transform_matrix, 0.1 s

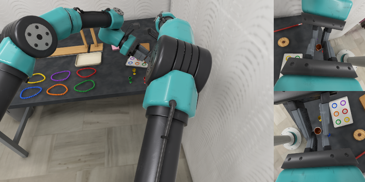R 796 6 917, -2 65 -76, 100 3 0, 17. L 794 33 939, 3 -87 -50, -100 -3 -1, 28. Camera 168 -217 1431, 61 29 -74, 37 -93 -6
right matrix: -0.024 1.000 -0.017 0.796 0.762 0.029 0.647 0.006 0.647 0.003 -0.762 0.917; gripper: 0.017
left matrix: 0.005 -1.000 0.027 0.794 -0.496 -0.026 -0.868 0.033 0.869 -0.009 -0.496 0.939; gripper: 0.028

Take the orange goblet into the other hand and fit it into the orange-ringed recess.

right gripper: 0.016
left gripper: 0.025
